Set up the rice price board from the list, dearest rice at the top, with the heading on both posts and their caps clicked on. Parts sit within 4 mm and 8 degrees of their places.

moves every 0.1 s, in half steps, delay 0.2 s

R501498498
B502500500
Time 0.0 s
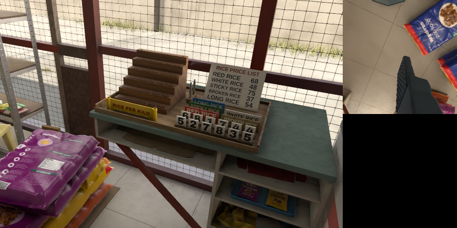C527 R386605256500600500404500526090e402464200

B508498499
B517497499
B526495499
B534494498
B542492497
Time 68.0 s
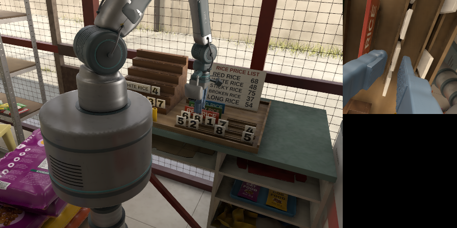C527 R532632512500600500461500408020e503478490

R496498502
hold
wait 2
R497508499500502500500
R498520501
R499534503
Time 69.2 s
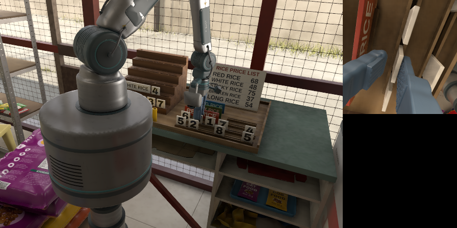C527 R532641512500600500460500408020e509486495

hold
R497496499500500500480
hold
hold
hold
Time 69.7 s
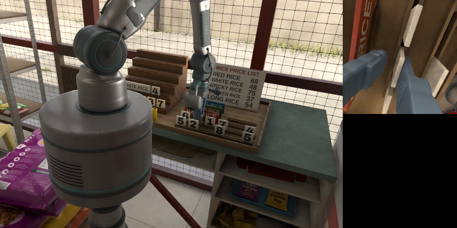C527 R532642513500600500460500408011e509486495

hold
R497486499
R497472499
R496452502
R490438507
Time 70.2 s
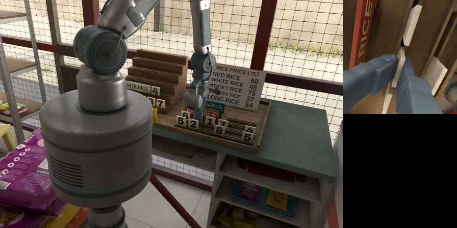C527 R532640513500600500460500408005e508484494

R476424520
R461422535
R446434550
R436452562
R430470569
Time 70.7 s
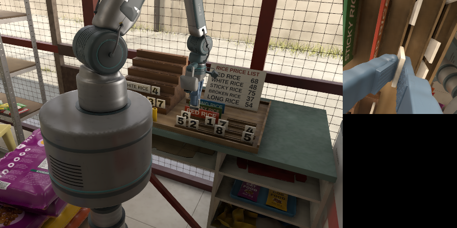C527 R525622520500600500460500408005e493472491

R428482569
R426488570501500502500
R426490570
R428494569
R436502562
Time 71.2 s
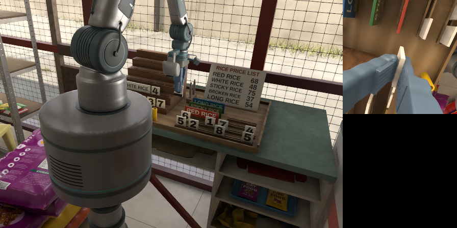C527 R506617538500600499460499408005e480470499

R451518546
R469530529501500502500
R486532513
R495524504501500502500
hold
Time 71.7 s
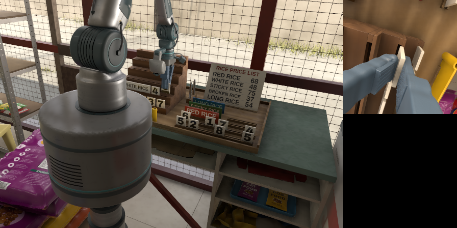C527 R495622549500600499460499408005e475474508

hold
R499498498
hold
hold
hold
hold
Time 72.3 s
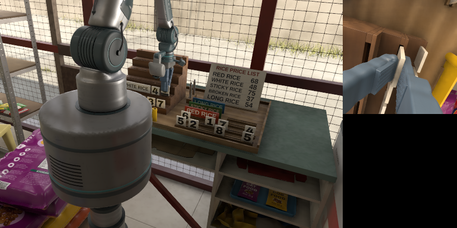C527 R495624549499600499460499408005e476475509

hold
R501498497
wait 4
R497502499
R497506497
R499508498
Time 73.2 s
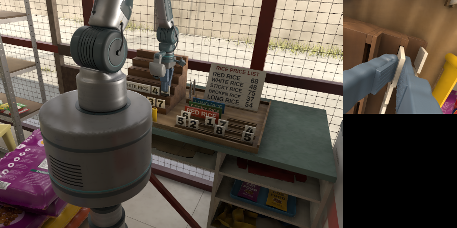C527 R495624549499600499460499408005e476475509

R499506498
R499506498
R499508498
R499508498
R499506498
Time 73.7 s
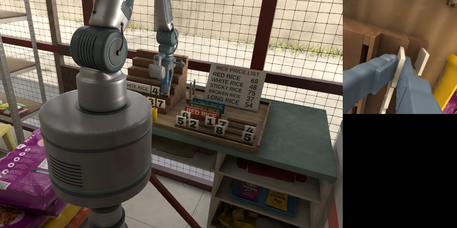C527 R495627549499600499460499408005e477477511

R499506498
R499506498
hold
R499498498
hold
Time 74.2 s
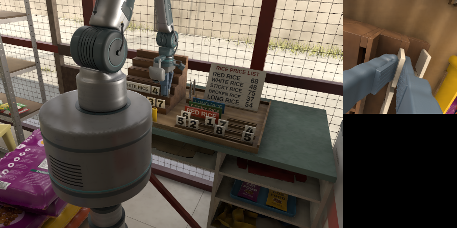C527 R495629549499600499460499408005e478478512

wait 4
R499498498500500500510
R499498498500500500508
hold
hold
hold
R499490498
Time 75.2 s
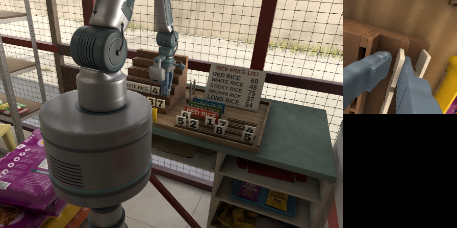C527 R495629549499600499460499408014e478478512

R498480496
R498462496
R501444497500500500506
R525442498
R563458498
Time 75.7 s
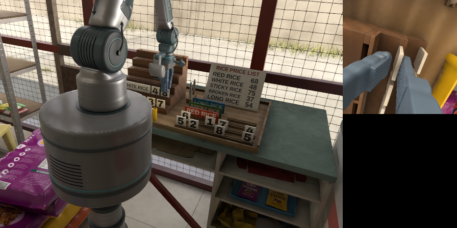C527 R495622549499600499460499408014e475474507

R590480500500500500500
R601498501
R601506501
R600510499501498497500
R600510499
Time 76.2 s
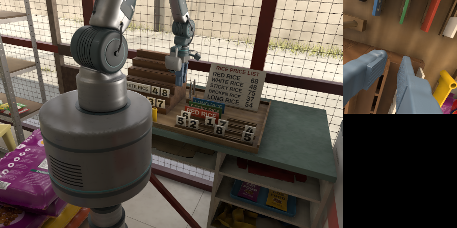C527 R517617549499600499460499408020e485475503

R600512500
R592520502501500497500
R581530500
R561540500
R539544499
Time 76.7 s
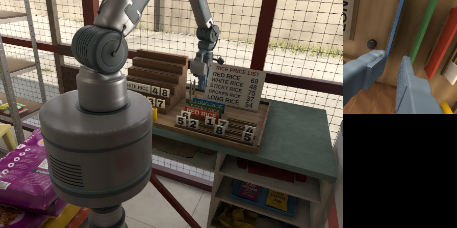C527 R542623549499600500461499408020e500485504

R517540499
R504528500
R497514499
R496504500
hold
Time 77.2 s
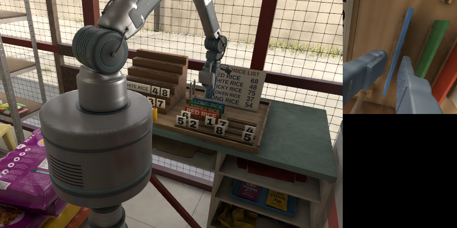C527 R548632549500600500461500408020e505492507

hold
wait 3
R496496500
hold
hold
hold
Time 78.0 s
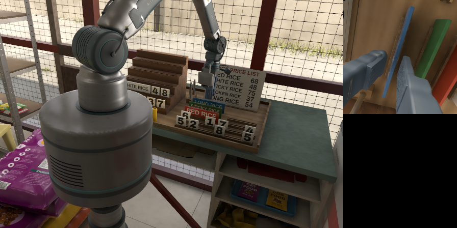C527 R547632550500600500461500408020e505492507

R499508498
R500522500
R499536503
R499540503502502499500
R499534503
R501522502
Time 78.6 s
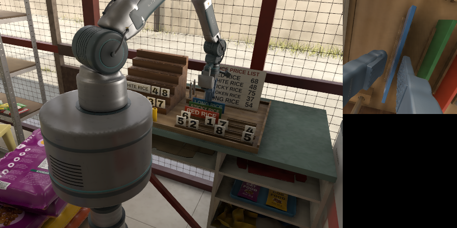C527 R548638550500600500461500408020e508497510

R498510501500500500500
R497502499
hold
R497496499500500500480
hold
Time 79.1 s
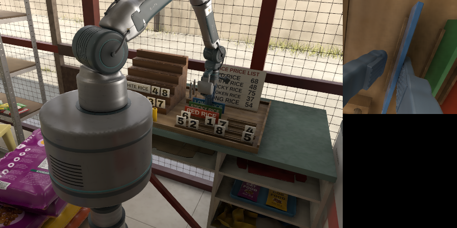C527 R548642551500600500460500408020e509500511

hold
hold
hold
R499486498
R499470498
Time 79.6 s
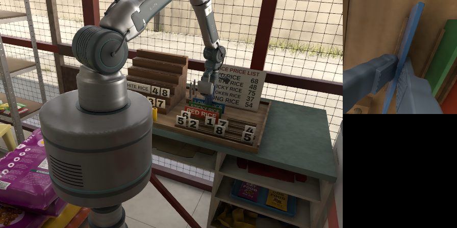C527 R548642551500600500460500408005e509500511

R497444499
R496424500
R491406500
R483396497
R464398492
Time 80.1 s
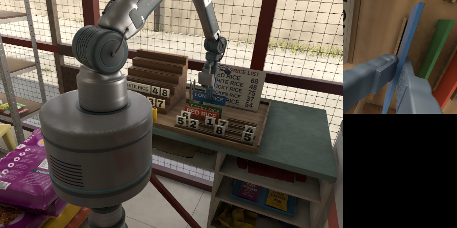C527 R548627551500600501460500408005e504490506

R444410488
R418438484
R401464483
R391486491
R391494505
